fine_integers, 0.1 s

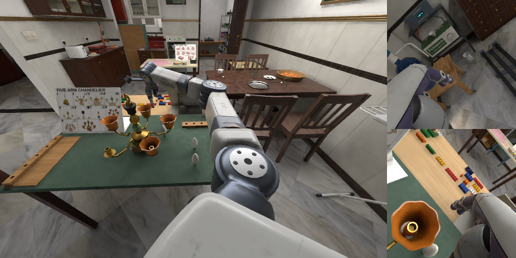R 646 -593 998, 0 1 -100, 76 -66 -1, 96, tips 15 -12 123, 24 106 124, 6 107 125, -10 40 66, -21 39 60. L 449 552 1076, 8 4 -100, -86 -50 -9, 96, tips 15 10 124, 24 -101 126, 6 -104 125, -10 -40 66, -22 -39 59. Base. Head -63 40. Camera 90 -74 1374, 35 -68 -64, -89 -46 0
64646,-59262,99805,-28492,-13001,-55,9600,1548,-1248,12295,2398,10563,12414,644,10657,12530,-966,4031,6596,-2096,3871,5981,44914,55204,107571,-26625,15253,-759,9600,1490,1040,12350,2371,-10092,12587,622,-10414,12504,-990,-4006,6576,-2156,-3939,5929,0,0,0,-10933,6933

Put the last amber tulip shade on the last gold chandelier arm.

59469,-63180,100205,-29135,-11493,-63,9600,1560,-1251,12308,2391,10569,12411,637,10676,12527,-969,4037,6594,-2072,3864,5987,44869,55103,107655,-26613,15246,-750,9600,1505,1064,12350,2393,-10409,12471,617,-10444,12537,-994,-3998,6569,-2133,-3942,5940,3,6,0,-10921,6933
